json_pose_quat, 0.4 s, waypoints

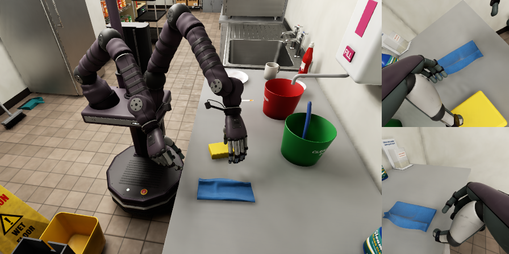R 541 427 99, -1 64 -77, 99 8 6, 23, tips 15 14 140, 15 69 141, 6 35 80, -9 32 70, -22 32 62. L 429 598 66, 1 0 -100, -97 -26 -1, 90, tips 15 10 139, 21 -94 141, 4 -95 140, -13 -95 136, -28 -98 121. Camera 1064 563 706, -76 -14 -64, -16 99 -2
{"right": {"position": [0.541, 0.427, 0.099], "rotation": [0.230, -0.630, -0.698, -0.250], "gripper": 0.023, "thumb": [0.015, 0.014, 0.140], "index": [0.015, 0.069, 0.141], "middle": [0.006, 0.035, 0.080], "ring": [-0.009, 0.032, 0.070], "little": [-0.022, 0.032, 0.062]}, "left": {"position": [0.429, 0.598, 0.066], "rotation": [0.003, -0.793, 0.610, -0.002], "gripper": 0.090, "thumb": [0.015, 0.010, 0.139], "index": [0.021, -0.094, 0.141], "middle": [0.004, -0.095, 0.140], "ring": [-0.013, -0.095, 0.136], "little": [-0.028, -0.098, 0.121]}}

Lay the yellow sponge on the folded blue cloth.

{"right": {"position": [0.532, 0.384, 0.118], "rotation": [0.229, -0.631, -0.699, -0.248], "gripper": 0.022, "thumb": [0.015, 0.015, 0.140], "ring": [-0.009, 0.033, 0.070]}, "left": {"position": [0.380, 0.571, 0.053], "rotation": [0.002, -0.815, 0.580, 0.000], "thumb": [0.015, 0.011, 0.139], "middle": [0.004, -0.094, 0.140]}}
